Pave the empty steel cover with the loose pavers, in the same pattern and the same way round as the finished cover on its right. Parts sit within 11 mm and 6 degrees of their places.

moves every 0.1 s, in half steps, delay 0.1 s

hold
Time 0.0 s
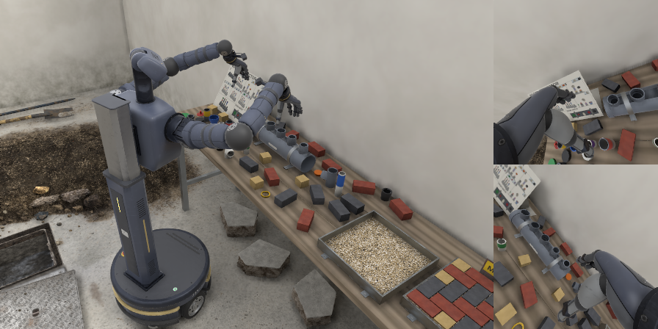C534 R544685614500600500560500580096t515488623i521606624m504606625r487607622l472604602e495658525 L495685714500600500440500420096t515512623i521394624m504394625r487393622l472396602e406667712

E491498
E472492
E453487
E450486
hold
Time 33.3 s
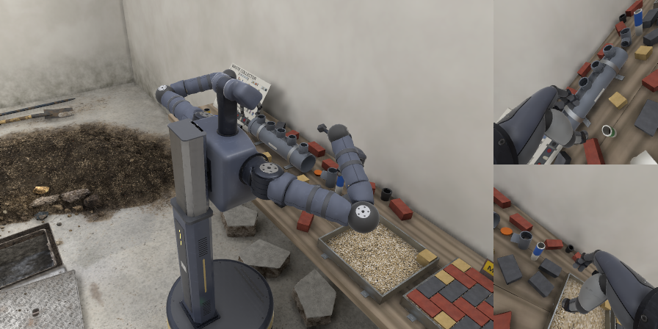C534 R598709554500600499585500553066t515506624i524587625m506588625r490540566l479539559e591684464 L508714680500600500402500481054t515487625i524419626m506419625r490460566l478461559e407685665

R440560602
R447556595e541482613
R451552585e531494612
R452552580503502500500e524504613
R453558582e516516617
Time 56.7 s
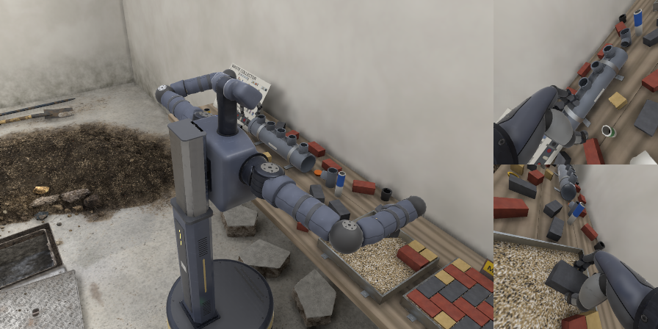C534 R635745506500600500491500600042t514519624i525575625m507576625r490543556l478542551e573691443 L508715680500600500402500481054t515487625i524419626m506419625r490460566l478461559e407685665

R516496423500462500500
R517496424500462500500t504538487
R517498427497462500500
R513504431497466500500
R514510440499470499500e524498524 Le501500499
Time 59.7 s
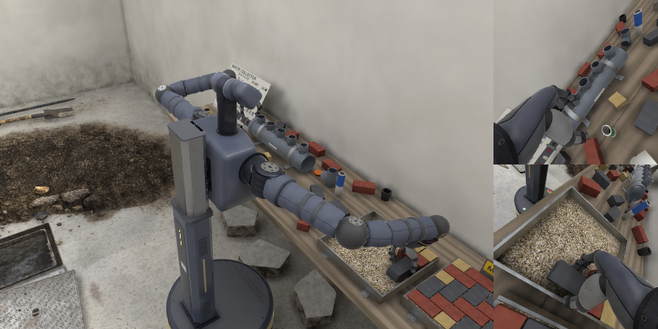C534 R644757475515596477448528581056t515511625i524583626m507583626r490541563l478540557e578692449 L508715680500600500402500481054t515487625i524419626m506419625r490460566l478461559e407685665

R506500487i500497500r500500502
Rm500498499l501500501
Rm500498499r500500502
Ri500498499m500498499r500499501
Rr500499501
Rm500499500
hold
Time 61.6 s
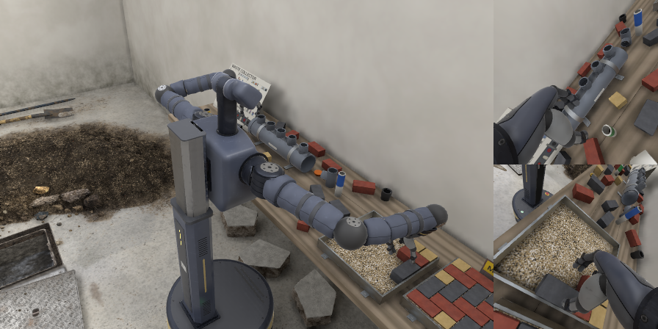C534 R638749484514596478448527581066t515506625i524587626m506587626r490540566l479539559e576691446 L507715680500600500402500481054t515487625i524419626m506419625r490460566l478461559e407685665

R441500590506504503500 L501500499
R441500590506504503500
R442500588504504504500
R444500589
R444500592504502501500e516496515 Le501500499
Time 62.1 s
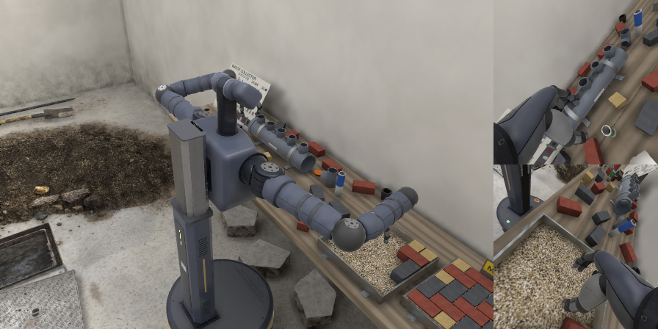C534 R622749509511597480451523584066t515506625i524587626m506587626r490540566l479539559e576691446 L508715680500600500402500481054t515487625i524419626m506419625r490460566l478461559e407685665

R443500591506504503500e519494517
R442498588506504503500e524498521
R442500588e528502528
R444500589504502501500e532502534
R443500591506504503500e535498539
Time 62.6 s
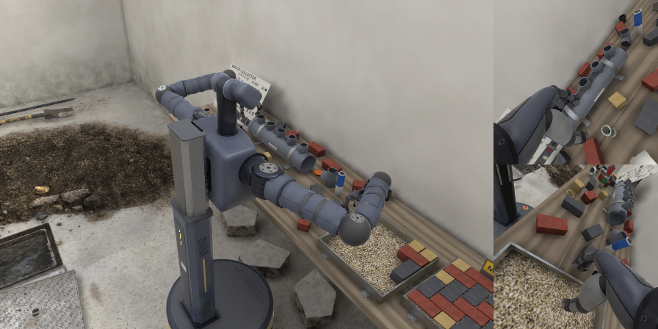C534 R606749533510598483452520586066t515506625i524587626m506587626r490540566l479539559e583691453 L508715680500600500402500481054t515487625i524419626m506419625r490460566l478461559e407686666

R443500591506504503500
R443500591504502504500
R443502591504502504500 L499500501
R444500589504504501500
R442500588504504501500e536496570 L500500500
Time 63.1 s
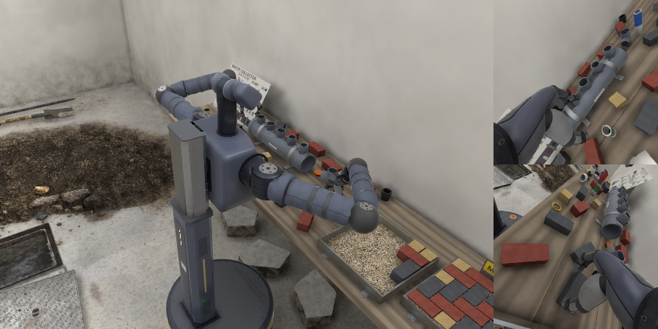C534 R591749558507599486454516588066t515506625i524587626m506587626r490540566l479539559e593691469 L508715680500600500402500481054t515487625i524419626m506419625r490460566l478461559e407686666

R442500588504504501500e534492579
R442500588504502501500
R442500588506502503500
R443500591506504503500
R443500591504504501500
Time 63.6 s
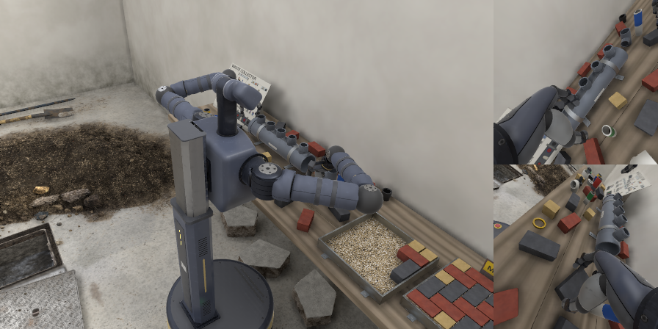C534 R575749583505599489457512589066t515506625i524587626m506587626r490540566l479539559e601691493 L508715680500600500402500481054t515487625i524419626m506419625r490460566l478461559e407686666

R442500588504502501500e510496600
R444500589506502503500
R444500589506504503500
R442500588504504501500
R442498588504504501500e483498600
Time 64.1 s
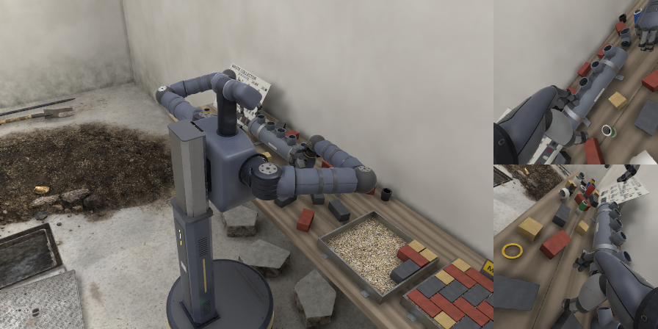C534 R560750607503600492459508591066t515506625i524587626m506587626r490540566l479539559e601692520 L508715680500600500402500481054t515487625i524419626m506419625r490460566l478461559e407686666

R441500590504502501500
R443500591504502501500
R443500591506504503500
R445500588
R444500587506504500500e454502585
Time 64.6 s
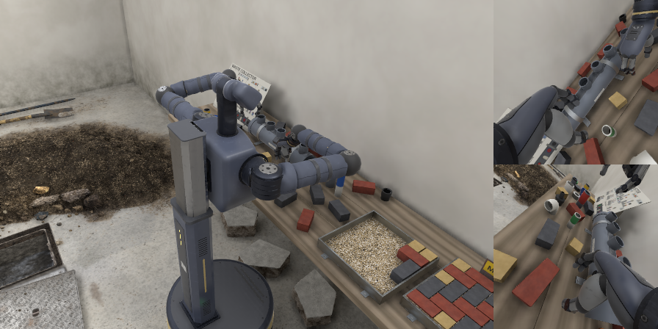C534 R544750632501600496462505592066t515506625i524587626m506587626r490540566l479539559e593693546 L508715680500600500402500481054t515487625i524419626m506419625r490460566l478461559e407686666

R442500588506504500500
R445506585506502500500e443530575
R452516575504502501500e447542559
R463524559504502501500
R478528539504502501500
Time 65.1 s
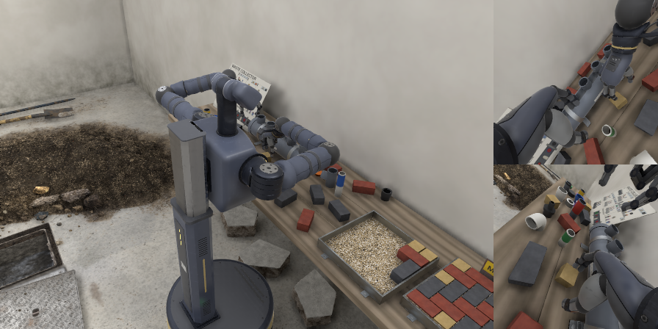C534 R529752654500600498464502593066t515506625i524587626m506587626r490540566l479539559e578699565 L507715680500600500402500481054t515487625i524419626m506419625r490460566l478461559e407686666

R488524522
R496512507
hold
hold
hold
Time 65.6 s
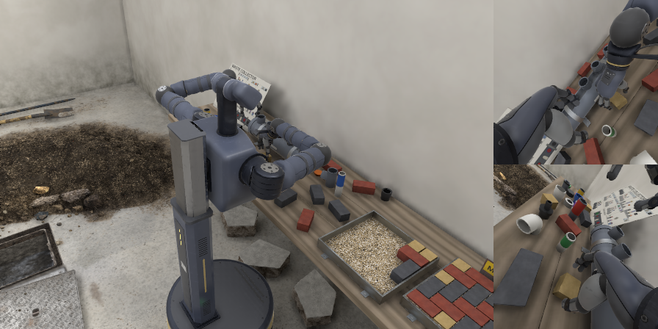C534 R527756658500600500465500594066t515506625i524587626m506587626r490540566l479539559e576702567 L508715680500600500402500481054t515487625i524419626m506419625r490460566l478461559e407686666

R500500500
hold
R499504499
R499510499
R501512499500502500500e499516499
R503512500e498522496
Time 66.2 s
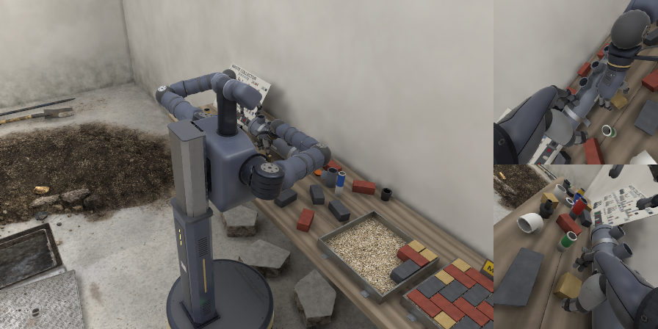C534 R527757658500600500465500594066t515506625i524587626m506587626r490540566l479539559e575703567 L507715680500600500402500481054t515487625i524419626m506419625r490460566l478461559e407686666

R501510499500502500500e498520496
R500510500500502500500
R500512500500502500500
R500512500500502500500
R500512500
